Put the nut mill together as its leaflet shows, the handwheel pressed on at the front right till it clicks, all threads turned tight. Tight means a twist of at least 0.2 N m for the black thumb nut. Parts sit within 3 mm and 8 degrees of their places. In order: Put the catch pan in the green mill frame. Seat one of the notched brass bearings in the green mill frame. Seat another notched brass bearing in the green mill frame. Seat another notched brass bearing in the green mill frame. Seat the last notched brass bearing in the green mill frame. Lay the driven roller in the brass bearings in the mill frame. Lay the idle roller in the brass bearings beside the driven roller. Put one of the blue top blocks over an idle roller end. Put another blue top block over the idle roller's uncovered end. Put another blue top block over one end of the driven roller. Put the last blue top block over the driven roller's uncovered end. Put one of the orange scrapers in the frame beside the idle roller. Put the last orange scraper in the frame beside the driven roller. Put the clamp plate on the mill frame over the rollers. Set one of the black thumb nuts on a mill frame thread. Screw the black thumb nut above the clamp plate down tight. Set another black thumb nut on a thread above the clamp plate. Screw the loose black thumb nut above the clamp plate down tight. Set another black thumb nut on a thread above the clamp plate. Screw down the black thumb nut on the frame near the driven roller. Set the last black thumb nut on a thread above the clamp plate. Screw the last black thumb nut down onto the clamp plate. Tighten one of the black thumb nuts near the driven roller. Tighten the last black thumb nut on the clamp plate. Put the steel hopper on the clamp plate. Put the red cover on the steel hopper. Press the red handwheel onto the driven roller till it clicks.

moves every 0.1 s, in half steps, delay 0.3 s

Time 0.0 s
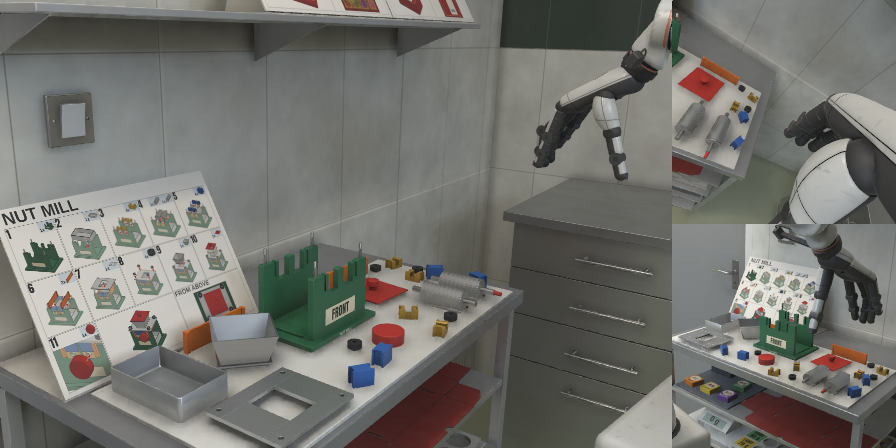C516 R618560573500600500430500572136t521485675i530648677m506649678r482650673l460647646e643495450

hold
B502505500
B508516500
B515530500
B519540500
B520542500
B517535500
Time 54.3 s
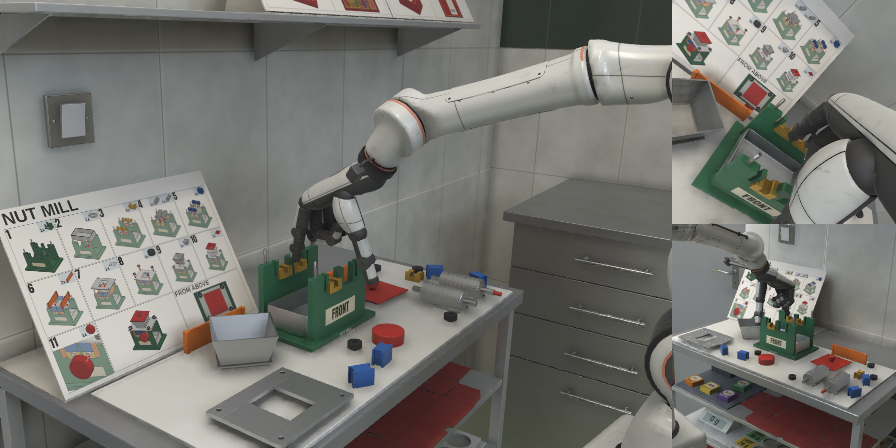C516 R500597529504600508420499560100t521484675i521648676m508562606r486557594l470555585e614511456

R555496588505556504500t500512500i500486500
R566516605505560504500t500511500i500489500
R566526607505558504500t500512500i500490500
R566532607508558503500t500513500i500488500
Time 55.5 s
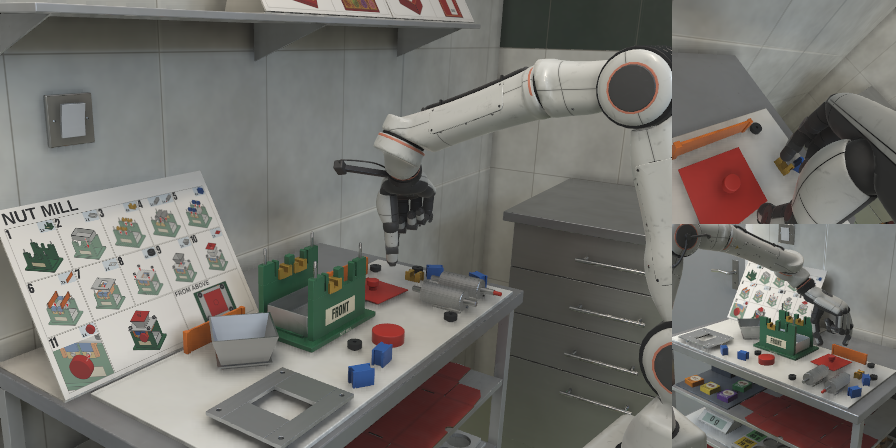C516 R535608586505599509524490597035t522527677i522605678m508562606r486557594l470555585e598516476

R530534545506532500500t500511500i500494500
R516520521504518499500t500500499
R506506506t500505498i501492498m500500498r500500499l500500499
Rt500501500i500498500m500500499r500501500l501500500
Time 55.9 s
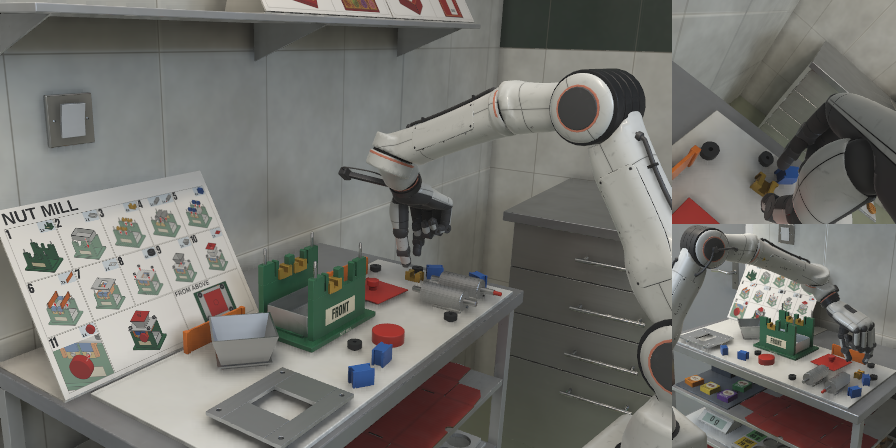C516 R545617602507599510554488583015t522540677i522591679m509562606r486557594l470555585e590524489

Rt500503500i500496499
Rt500508499i500492498m500500497r500501497l500501498
Rt499501500i499501500m500500501r500500501l500500501
R501502498t500502500i500499500m500500501r500499500l500500501
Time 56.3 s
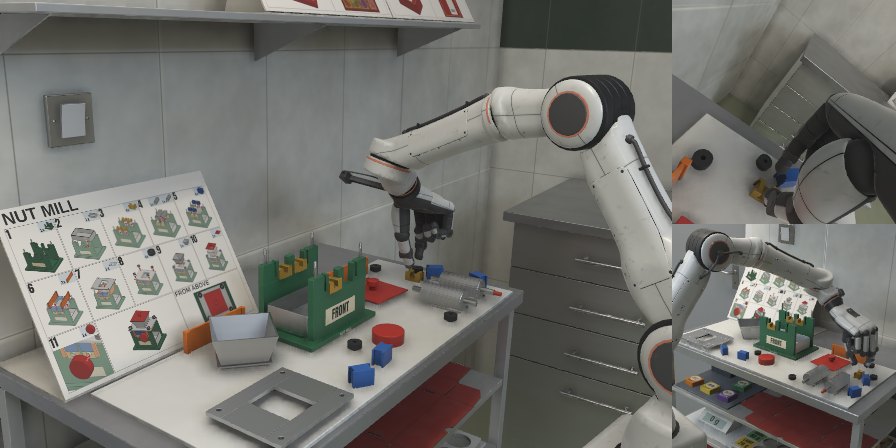C516 R546617603507599511556487582011t522542676i522587678m509562605r486557593l470555584e589525490

Rt500497501i500507501r500500502
R501502498
R503502499501500498500
R503504497
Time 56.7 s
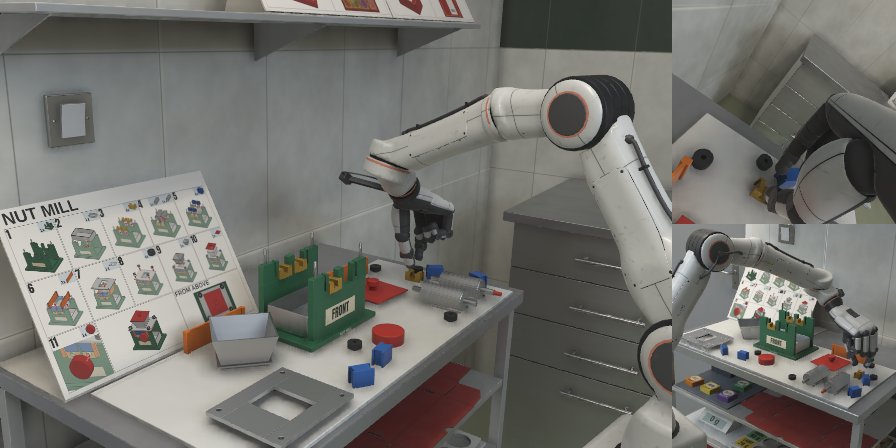C516 R545618603508599511556486582007t522545676i523585677m509562605r486557593l470555585e589525490

R501506496
R501514496
R501524496i499500500
R501528498
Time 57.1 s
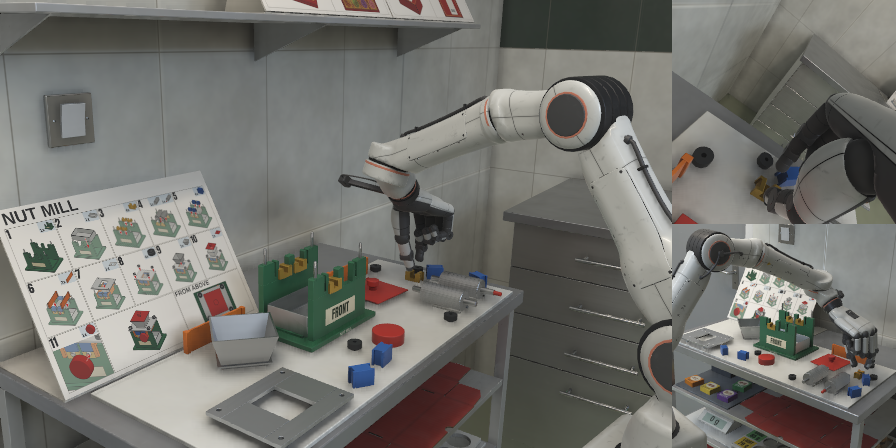C516 R546619603508599512556486582010t522544676i523589678m509562605r486557594l470556585e589526490

R500526500
R501516498
hold
hold
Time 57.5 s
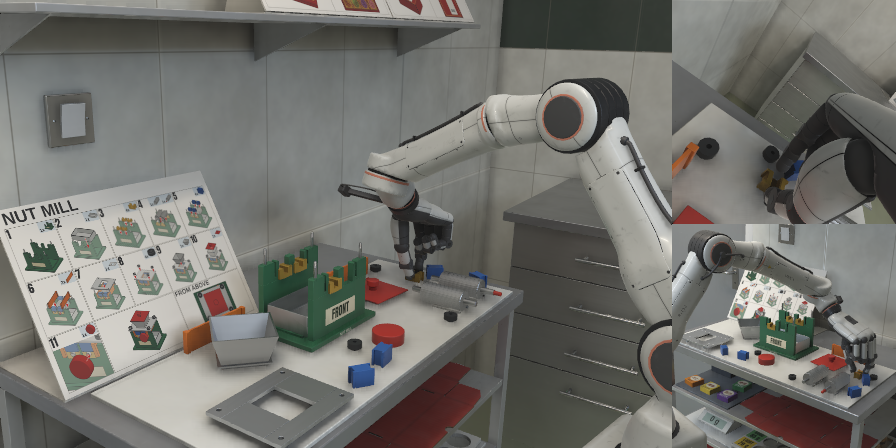C516 R546625603509599511556486582010t522544676i522589678m509562605r486557594l470556585e588527492

Rm499500500
Rt499502500
Rt500504500i501497500
hold
Rt500504500
Rt500503500i500500501
Rt500501500i500502500
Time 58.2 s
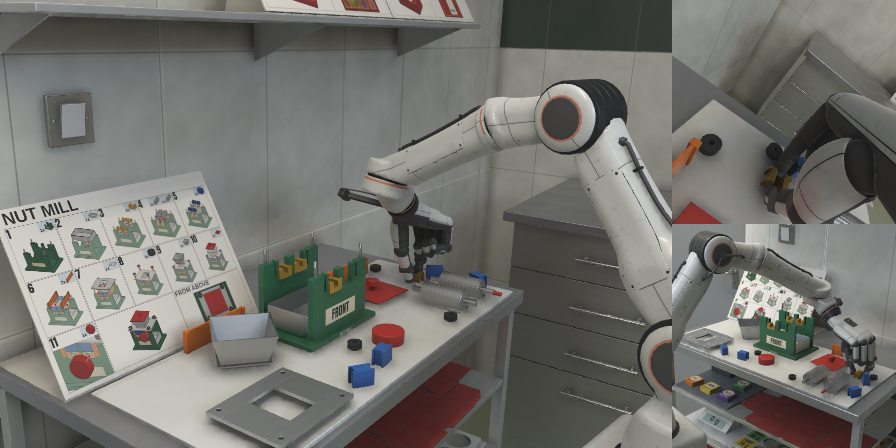C516 R546626602508599512556486582007t521547676i523587678m508562605r486557594l470556585e587527492

Rt500504499i500496499m500500499r500500499l500500499
Rt501507498i501492498m500500495r500500496l501500496
R502494501i500493498
R501474498t501507498i500494498m501500495r500500496l501501496
R498450493500494500500m501500496r500500496l501501496
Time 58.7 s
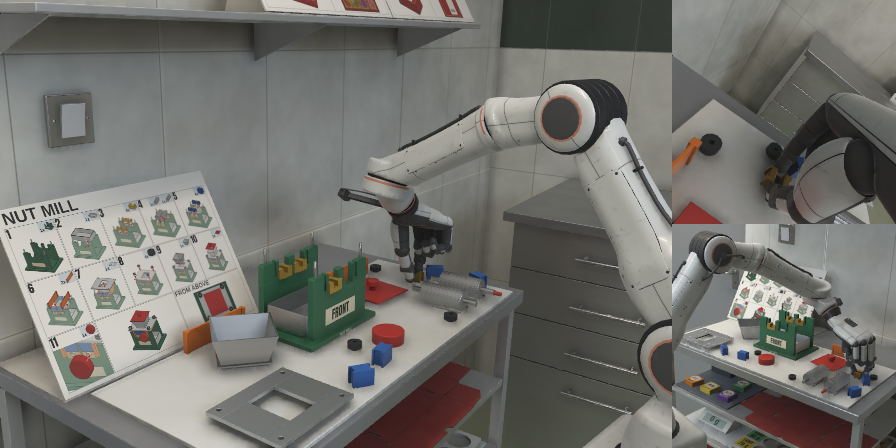C516 R546626602508599512556486582004t522549676i523586678m508562605r486557593l470556585e587527492

R488424474498480499500t500508498i500494499m501500496r500500496
R475412453496464499500m500500496r500501496l500501497
R461412431496452501500t501510497i501491497m500500496r500501496l500501497
R455424418494446500500t501511496i502489496m500500496r500501496l500501497
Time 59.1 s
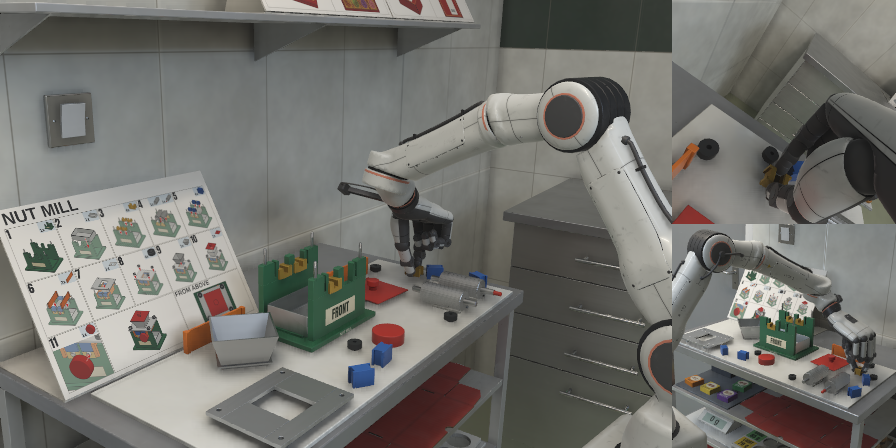C516 R545619602508599512553486584002t522550676i523584677m509562598r486557588l470557579e591523487

R449434411494444500500t501513496i502488496m500500496r500501496l500501497
R446438408494442500500t501515495i502487495m500500496l500501497
R443442405491440501500t501516495i502485495m500501496r499501498
R445444406491440501500r499502498l500501498
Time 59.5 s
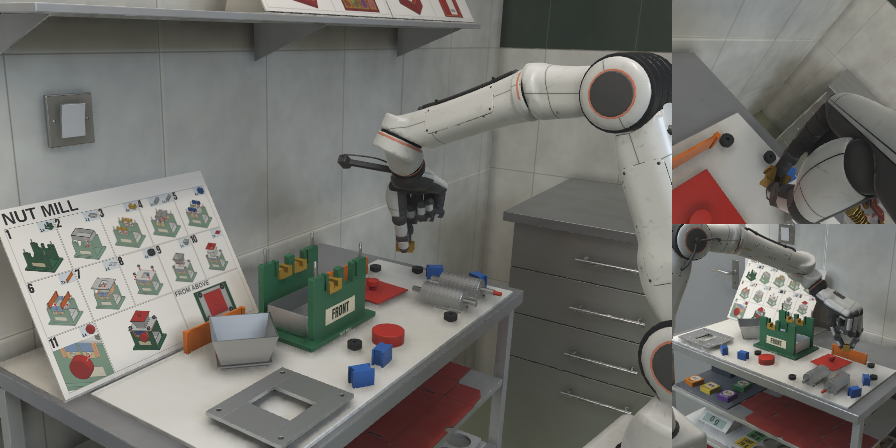C516 R536602586505599511520488597001t521551676i523584677m509563593r486558583l470558575e602515472

R445444406491440501500t502516495
R445444406491438501500r500502499
R443450405491438501500
R442464407491438501500
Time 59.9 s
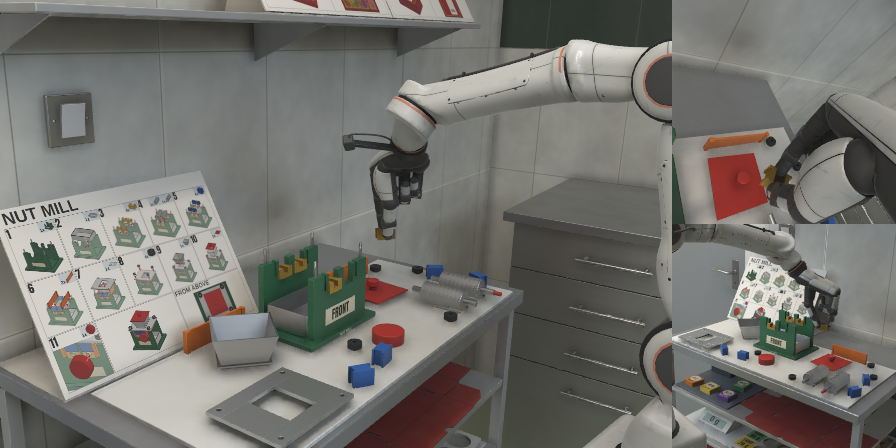C516 R523590566502600508476493597001t521551676i523583677m509564589r486560580l469559572e612511460

R448500415491438501500
R458536429491444501500
R473554456491462501500
R487552483492480504500
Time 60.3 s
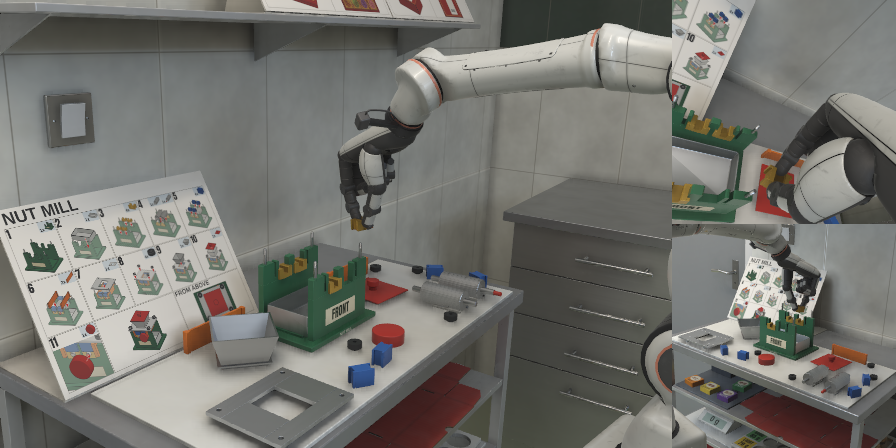C516 R511581546501600504435497576001t521552676i523583677m509564589r486561580l469559572e616510456

R499534497
hold
hold
hold
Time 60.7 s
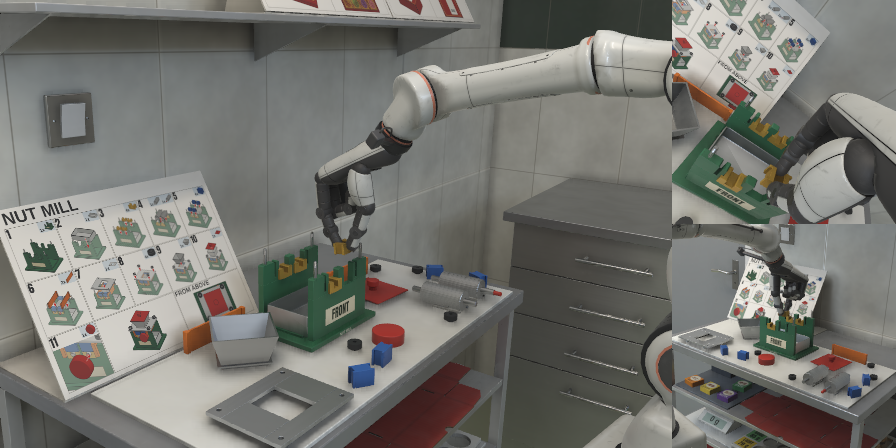C516 R506591538501600501418500558001t521552676i523583677m509564589r486561580l469559572e614511457

R503504503496506499500
R504508506493510495500
R502510505
R501508503498502499500
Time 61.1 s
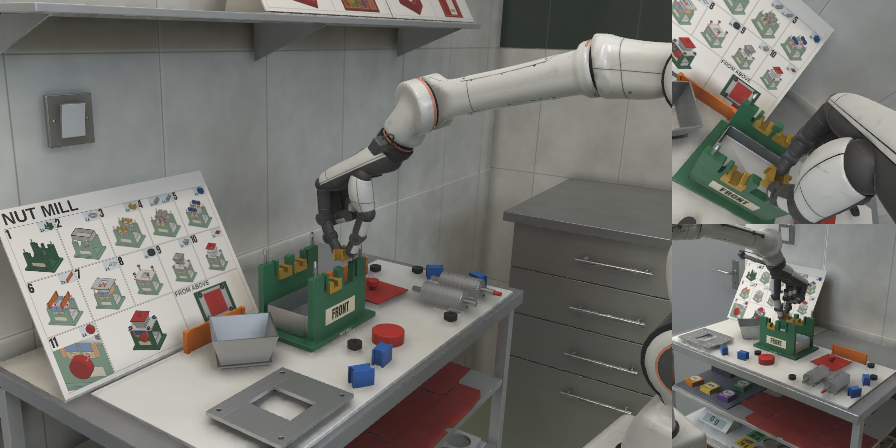C516 R506592538500600500419500558000t521552676i523583677m509564589r486561580l469559572e614511458

R503504499
R503502499
R503500497
R506500496
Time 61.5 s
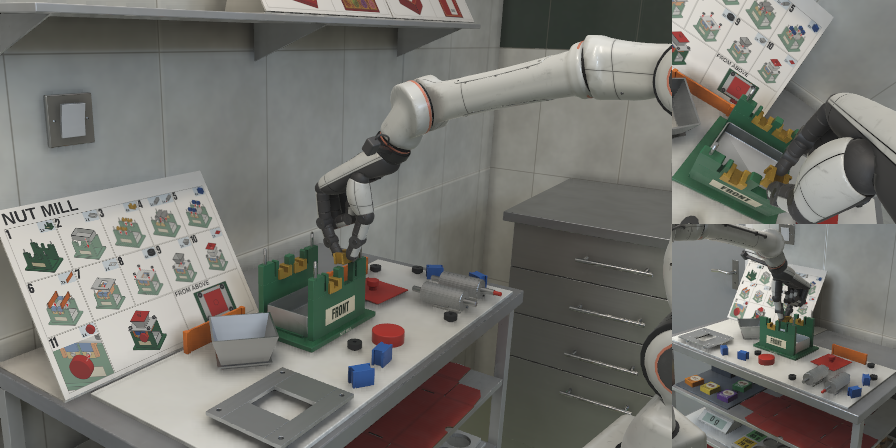C516 R506594539502600496421504562000t521552676i523583677m509564589r486561580l469559572e613511459

R508500496
R508500496502500501500
R506502496504500506500
R506504496507500509500
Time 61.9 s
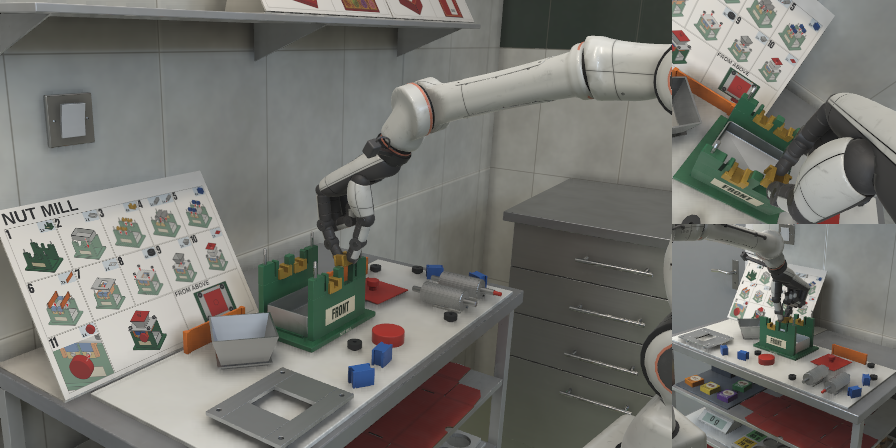C516 R507595538502600496421504562000t521552676i523583677m509564589r486561580l469559572e613511459

R508506496509500512500
R505508498508500513500
R505514498507500511500
R504520499504500506500
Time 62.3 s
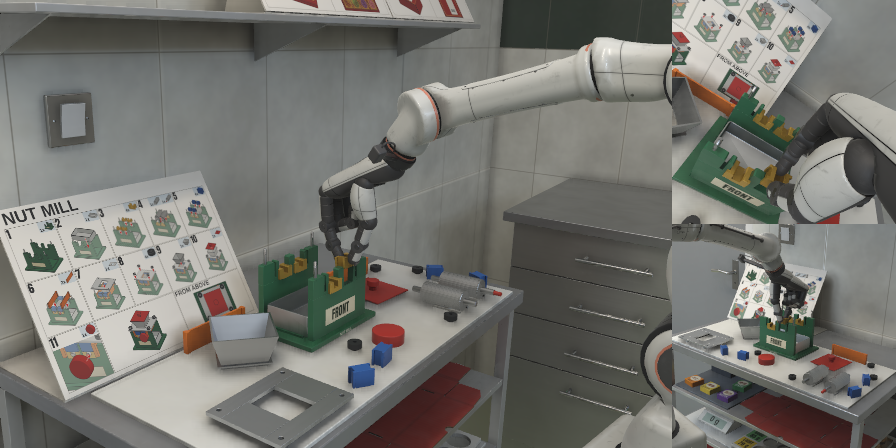C516 R507596538497600500421498562000t521552676i523583677m509564589r486561580l469559572e617510456

R503522499503500503500
R502522501
R502518501
R502510501
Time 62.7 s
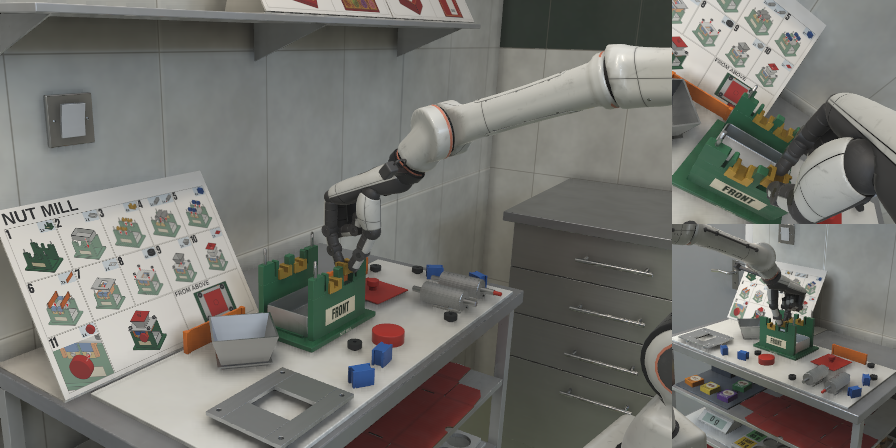C516 R507599538491599504422490561000t521552676i523583677m509564589r486561580l469559572e618510454

R503504499
hold
hold
R500498500
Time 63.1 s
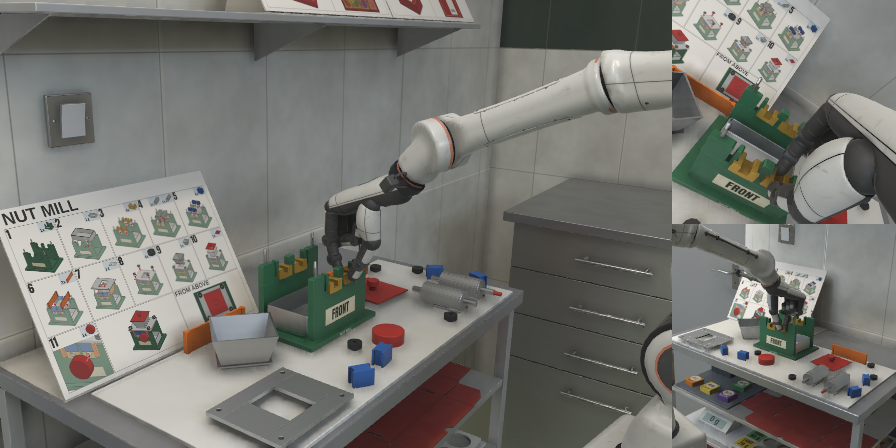C516 R507603538490599505422490561000t521552676i523583677m509564589r486561580l469559572e618510455

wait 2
Rt501512496i502489496
Rt500504499i500496499
Rt500499500i500501500
Rt500499500i500501500
Rt500498500i500502500
Rt500498500i499502500
Rt500493500i499506500m500499502r500499502l500499502
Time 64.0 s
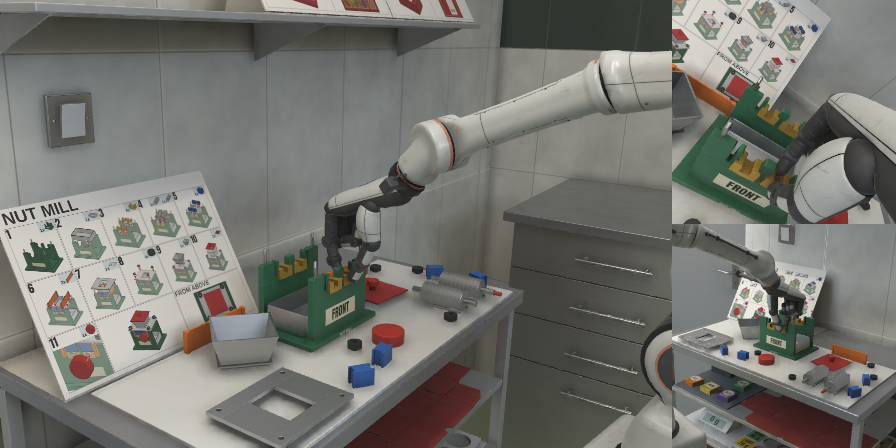C516 R507603538490599505422490561002t521550676i522584677m509564589r486561580l469559572e618510455

Rt501485500i499514500m500500503r500496505
Rt501482500i500518500m500498510r500497509l501497507
Rt501481500i500519500m500499507r500500506l501498504
Rt500482500i500518500m499500509r500500504l501498508
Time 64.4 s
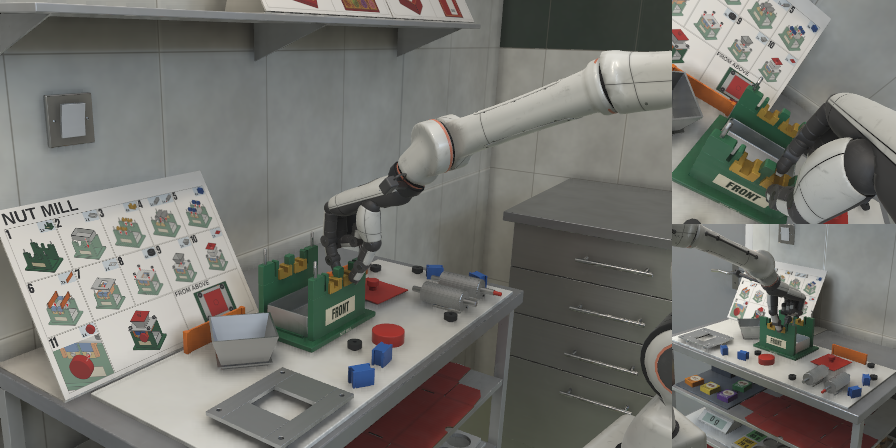C516 R507603538490599505422489561009t521545676i522589677m509563590r486560581l469559573e618510455

Rt500482500i500517500m499500508r500500503
Rt500482500i500517500l501499506
Ri500511500r500500503
Rr500500503
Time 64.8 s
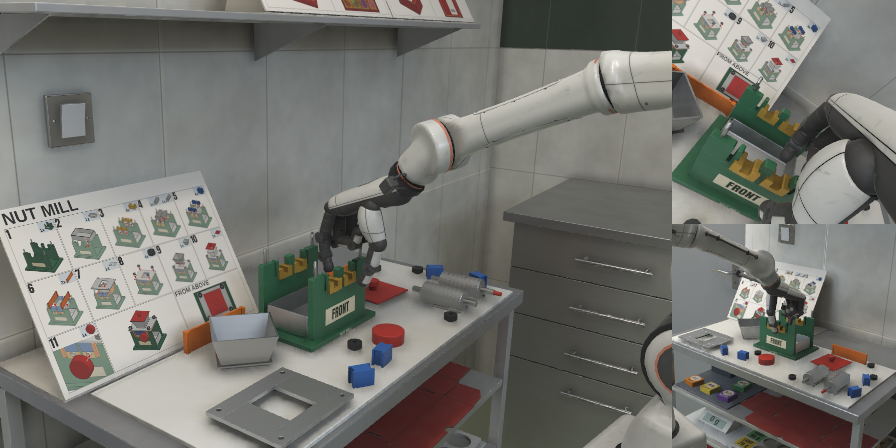C516 R507603538490599505422490561044t522522676i522613678m509562600r486558588l469556580e618510455

hold
Rr500500502
Rr499500502
hold
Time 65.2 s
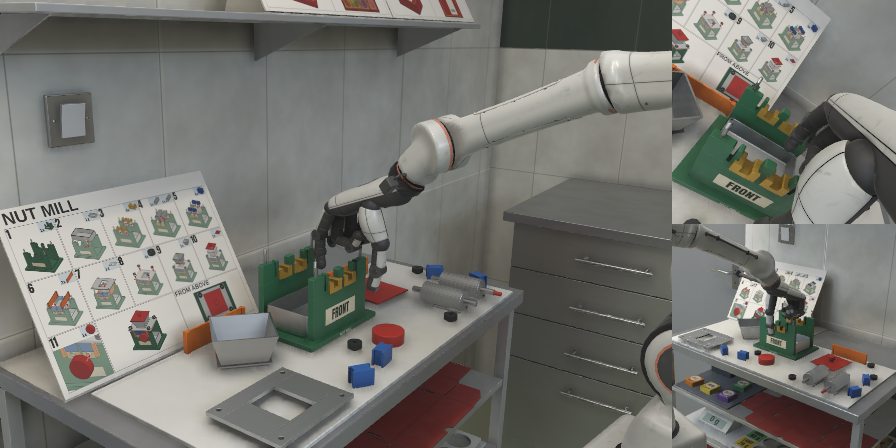C516 R507603538490599505422489561066t522507676i522626678m508562605r486557592l470555585e618510455

hold
R503496499r500500501
R503478499
R507460505
R529458521
R555472541499498497500
R579490558498498495500
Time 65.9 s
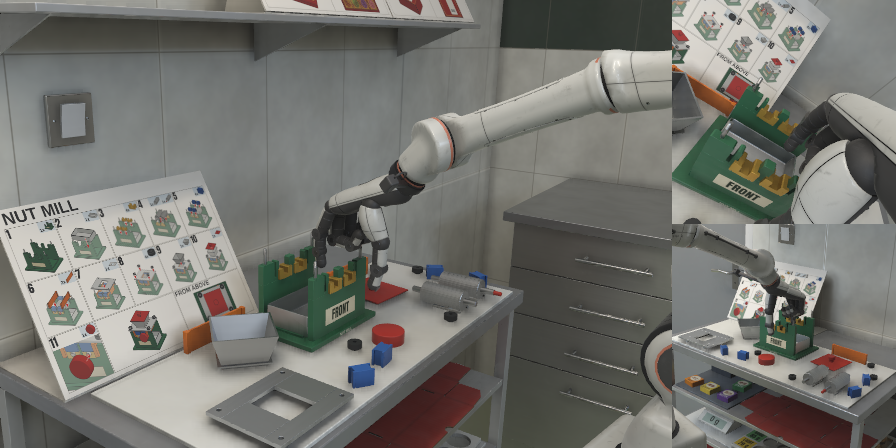C516 R507600538490599505422489561066t522507676i522626678m508562605r486557594l470555585e619510454

R590506569498498495500
R595518573
R597524573499498496500
R597526571498498495500
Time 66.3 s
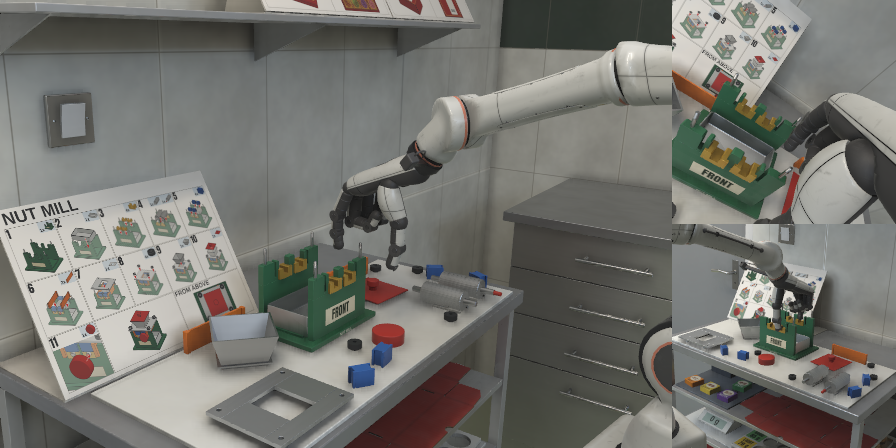C516 R520596547492600504421491561066t522507676i522626678m508562605r486557594l470555585e620510453

R596526571498498495500
R594528570499498496500
R594530570500500494500
R592532569500500494500
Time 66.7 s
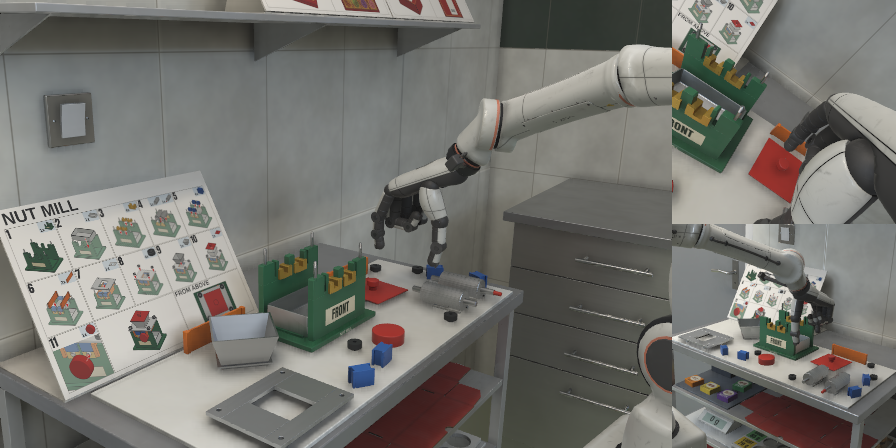C516 R541601563494600502420494559066t522507676i522626678m508562605r486557594l470555585e618510458

R585534565500498494500
R564534547
R540530530
R519516513
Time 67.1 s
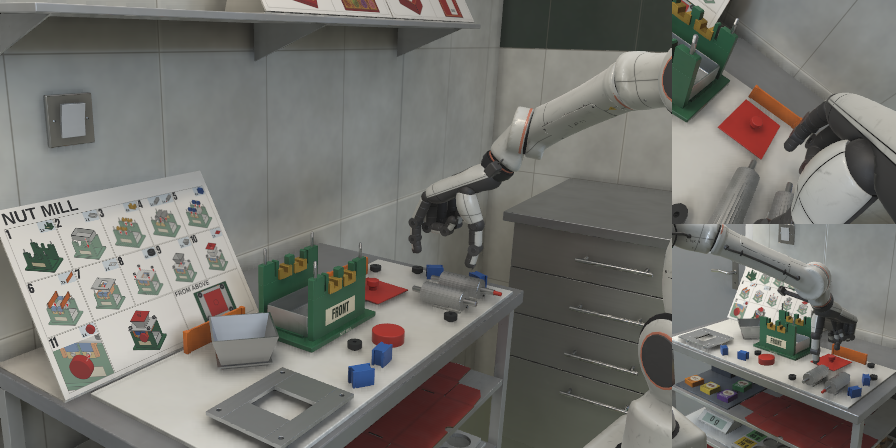C516 R561608578496600501419496558066t522507676i522626678m508562605r486557594l470555585e617512468

hold
hold
R499498497501500498500
hold
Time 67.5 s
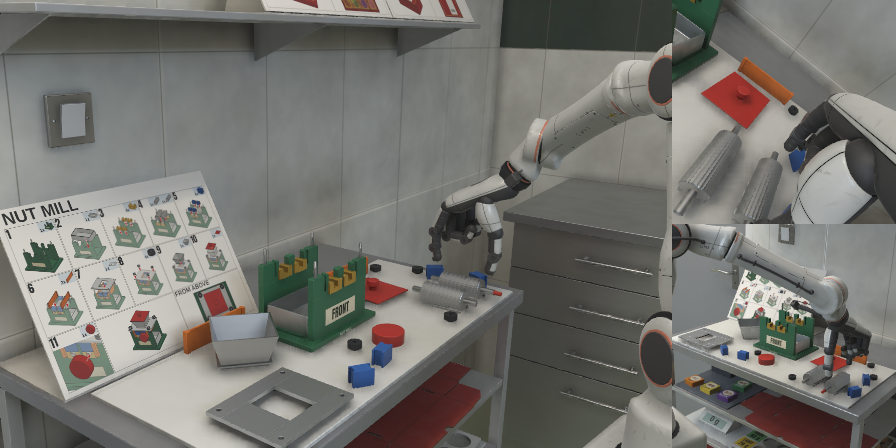C516 R568613584497600501418497558066t522507676i522626678m508562605r486557594l470555585e617513473

hold
hold
hold
hold
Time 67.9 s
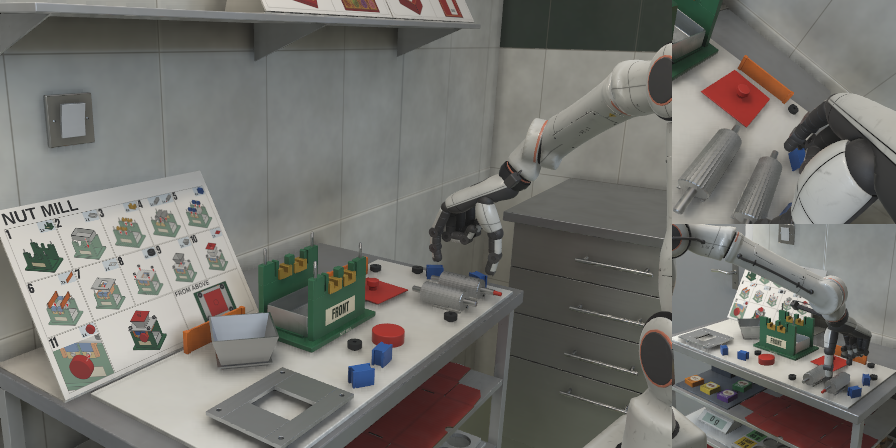C516 R568613584498600501418498558066t522507676i522626678m508562605r486557594l470555585e617513473

R499500497
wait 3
R501512496
R501526496
R501534496
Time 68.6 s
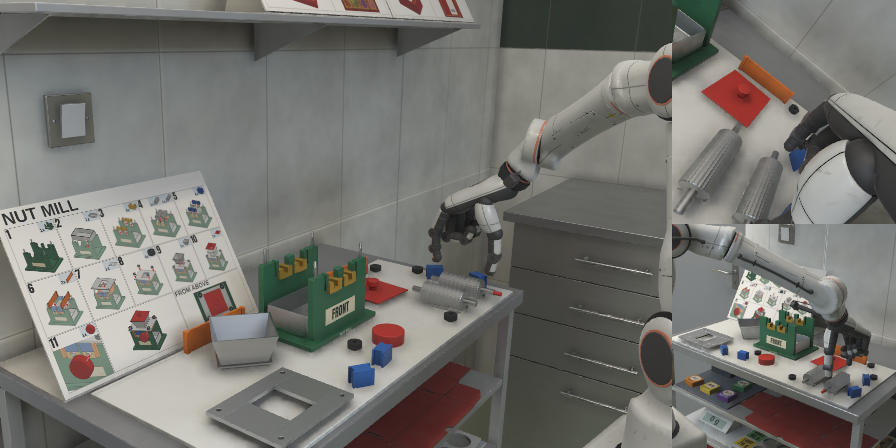C516 R568613584498600501418498558066t522507676i522626678m508562605r486557594l470555585e617513473

R501528498
R501518498
hold
hold
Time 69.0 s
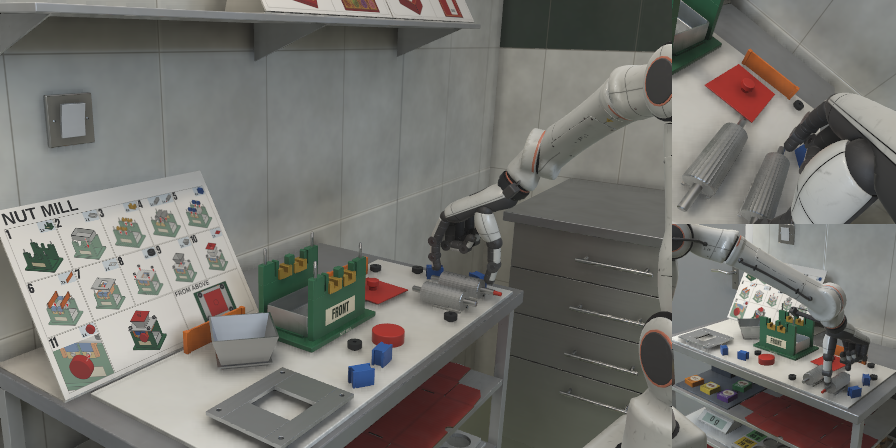C516 R568619583498600501418498558066t522507676i522626678m508562605r486557594l470555585e617513475

Rt500505501i500495501
R501500498501500503500t500507500i500493500
Ri500494500
Ri500495500
Rt500506500i500499500
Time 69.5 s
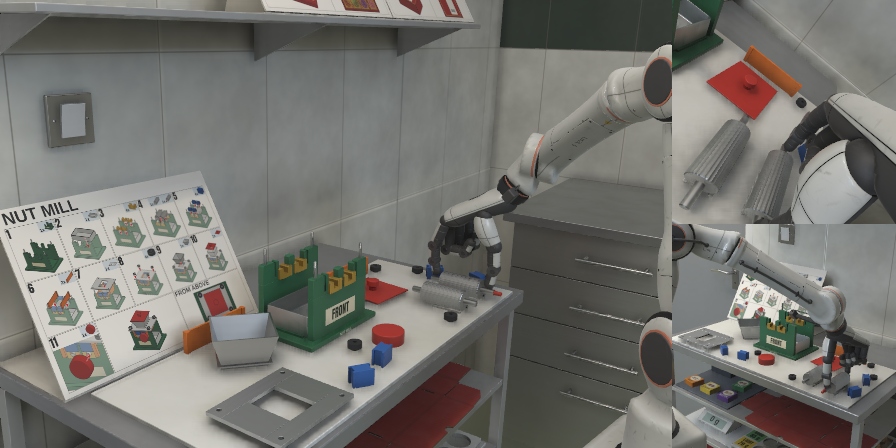C516 R568620583499600501419498558064t522507676i522624678m508562605r486557594l470555585e617513475

hold
Rt500506500
Rt500506500
Rt500508500i500492500r500500499
Rt501523499i502477499m501500496r500500496l500501497
Rt502538495i503463495l501500496
Rt503542493i504459493m500500495r500500496l501501496
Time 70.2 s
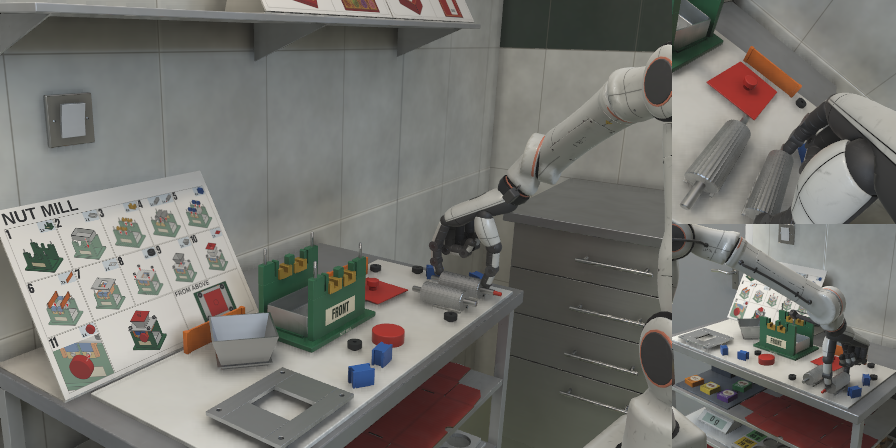C516 R568620583498600501419498558056t522514676i521620678m508562605r486557594l470555585e617513475

R500498500t503543492i504458492m500500495r500500496l501501496
R497478497502500501500r500500496
R488454491m500500496r500501496l501501497
R459428479500500500500m500500496r500501496l500501497
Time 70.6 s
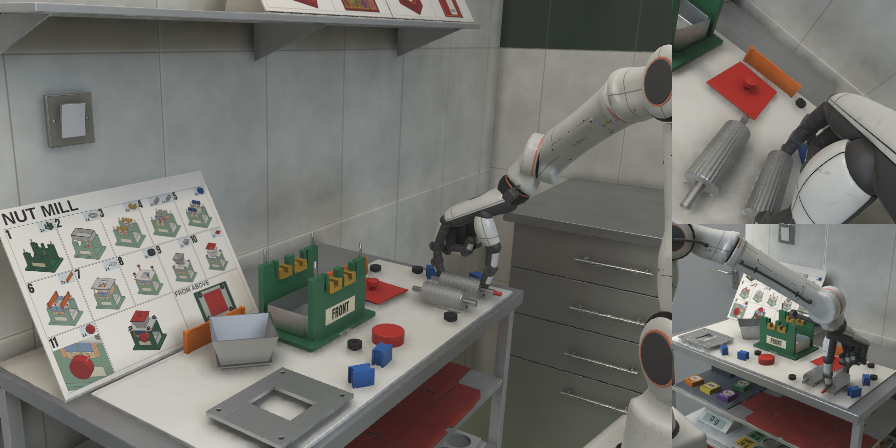C516 R568620583498600501419498558053t522515677i522618678m509562599r486557589l470556580e617513475

R430410464499500497500
R411412453499500497500m500500496r500501496l500501497
R403418450499500497500m500501496r500501496l500501497
R403430450
